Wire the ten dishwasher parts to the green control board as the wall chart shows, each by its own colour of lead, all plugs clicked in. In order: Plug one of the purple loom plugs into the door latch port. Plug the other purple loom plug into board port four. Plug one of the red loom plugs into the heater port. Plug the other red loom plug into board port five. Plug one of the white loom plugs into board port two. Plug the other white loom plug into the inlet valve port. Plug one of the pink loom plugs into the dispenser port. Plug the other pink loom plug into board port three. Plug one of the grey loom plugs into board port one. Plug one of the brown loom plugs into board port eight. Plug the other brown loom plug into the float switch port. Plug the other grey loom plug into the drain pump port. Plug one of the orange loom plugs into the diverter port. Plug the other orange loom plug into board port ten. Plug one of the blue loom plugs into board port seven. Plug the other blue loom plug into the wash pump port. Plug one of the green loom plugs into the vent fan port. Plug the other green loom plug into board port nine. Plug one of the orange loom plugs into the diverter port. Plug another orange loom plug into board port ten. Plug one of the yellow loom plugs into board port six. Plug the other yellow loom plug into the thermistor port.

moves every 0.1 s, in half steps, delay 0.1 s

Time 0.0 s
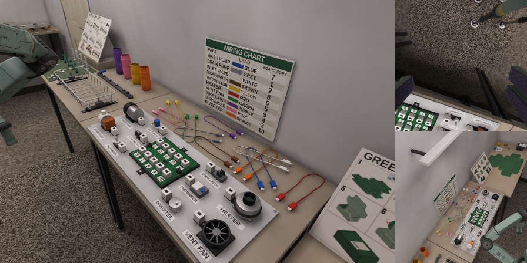C535 R374587363500600500411500545120e362564444

hold
B499498497
B498492488
B496484476
B493475463
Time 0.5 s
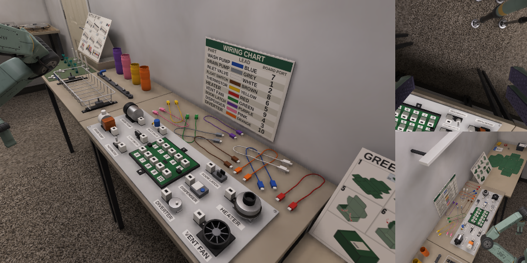C535 R376587360500600500412500547120e364564443

B490469454
B489464447
B488461442
B487460440
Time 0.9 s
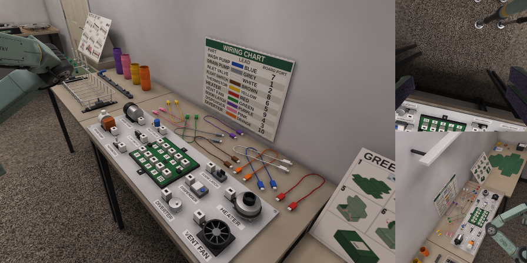C535 R387587337500600500419500558120e384564422

B487461441
B488464446
B490469453
B493476463
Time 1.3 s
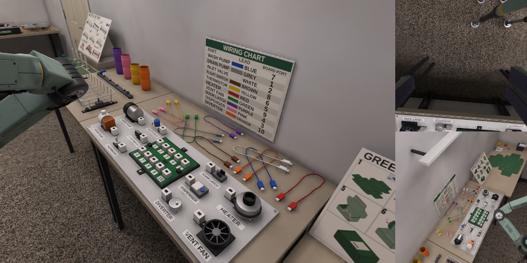C535 R396587307500600500429500571120e408564391

B495483474
B498492488
hold
hold
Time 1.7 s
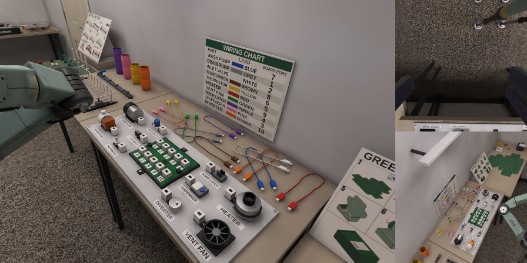C535 R398587295500600501434500575120e417564375

hold
hold
hold
hold
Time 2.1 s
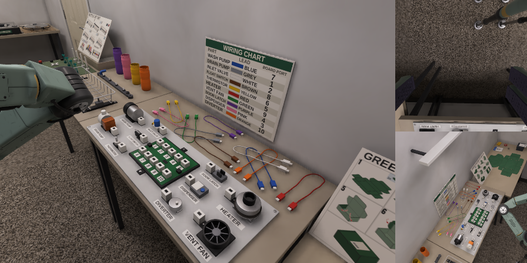C535 R398587295500600500434500575120e417564375

R521492543505500494500
R541484584511500488500e469492569
R551480609513500485500e440474599
R550480610513502485500e415458603
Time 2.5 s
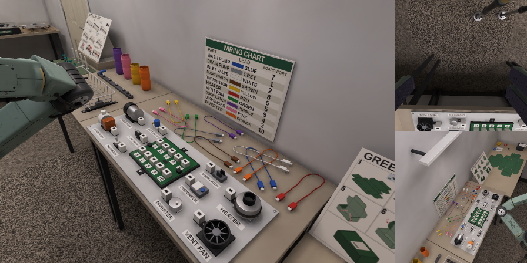C535 R403585306505600504434500575120e414564381

R551480609515500483500e404458597
R551480609515500483500e403464586
R551480609515500483500e406472574
R552480610515500483500e408480565
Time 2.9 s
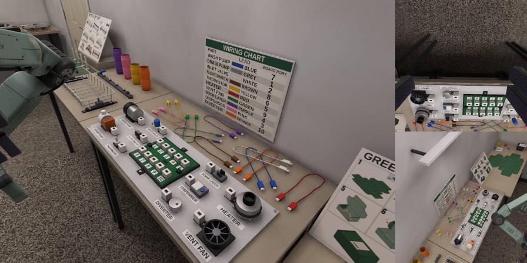C535 R415581331517597514434500575120e392555405

R551482609515500483500e416490556
R552480610515500483500e422498549
R552480607515500483500e432506544
R552480607515500483500e443512540
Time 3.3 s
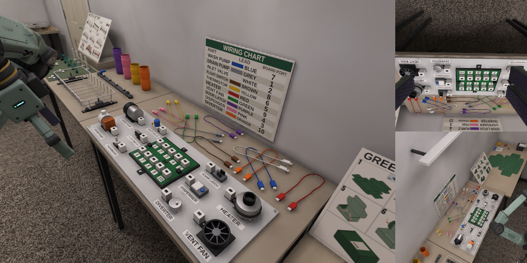C535 R425577353527593523434501575120e376555416

R551482609515500483500e453520538
R551482609515500483500e456522535
R552482610515500483500e439508527
R552480610515500483500e440506522
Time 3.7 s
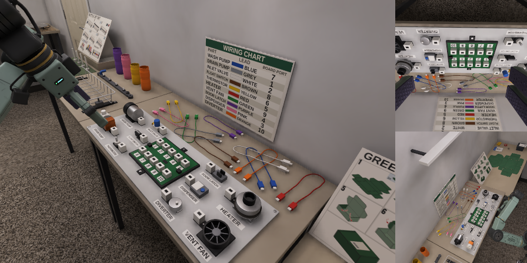C535 R435573375537588531435500576120e366559423

R552480610515500483500
R549482602515502483500
R533488566
R513496525505500494500
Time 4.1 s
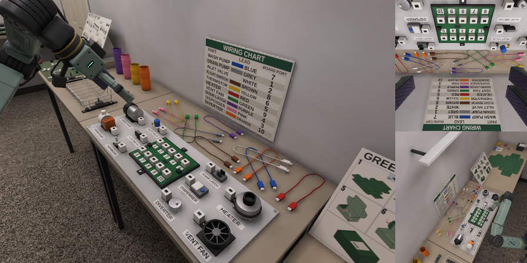C535 R443570394544581538435500576120e359562426

hold
hold
B501500500
B508500500
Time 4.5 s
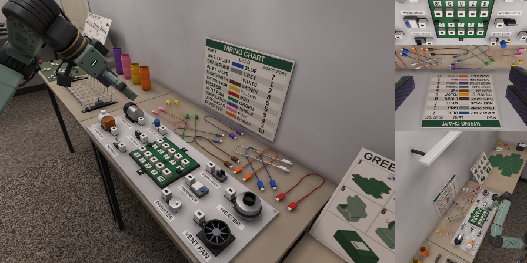C535 R444570395546580539435500576120e358562427

B521499500
B536497500
B549496500
B557495500
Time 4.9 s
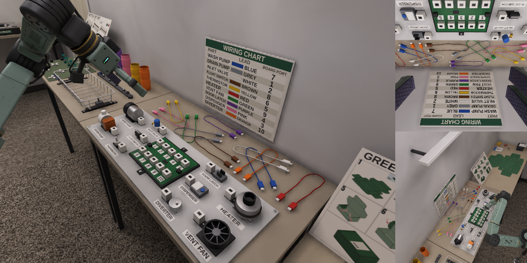C535 R454570403546580539435500576120e369562435

B562495500
B563495500
B559495499
B549496499
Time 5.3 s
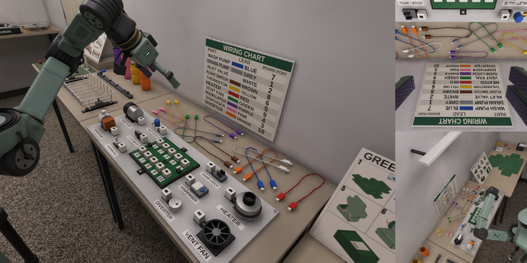C535 R475570418546580539435500576120e389562450

R497496497 B537497500
B523498500
hold
hold
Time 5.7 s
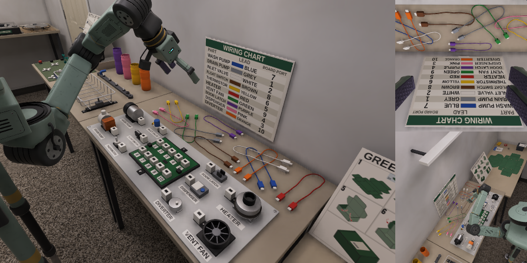C535 R484570425545580539435500576120e398562456

hold
hold
hold
hold
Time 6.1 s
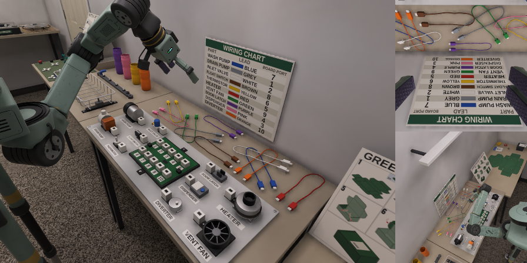C535 R483570424546580539435500576120e398562456

hold
R510500506491488495460
R521500513481476488460
R528500517477470487460
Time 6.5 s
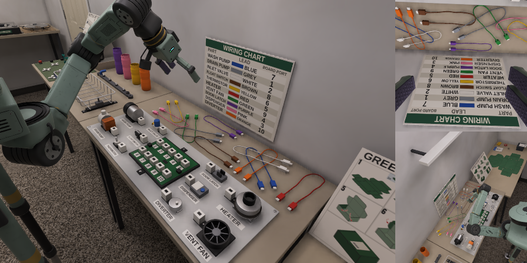C535 R485570425546580538432504573117e398562456

R526500515477470487460
R526500515477470487460
R525498517477470487460
R527498518475470489460
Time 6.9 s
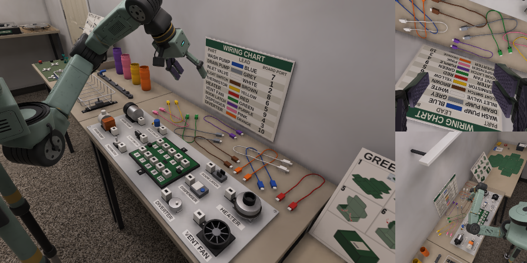C535 R491570429545583533418524551080e401563456

R526500515475470489460
R526500515475470489460
R526500515477468490500
R525500517477468490500
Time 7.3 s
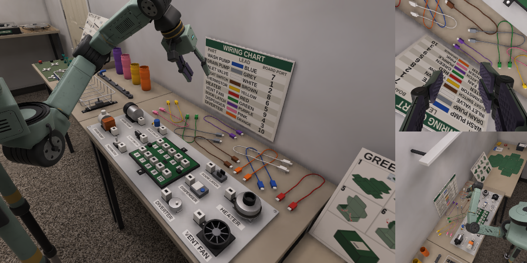C535 R496570432545585529412536530048e402564456

R526500515477468490500
R526500515477470490500
R526500515478470491500e520508499
R525500517478468491500
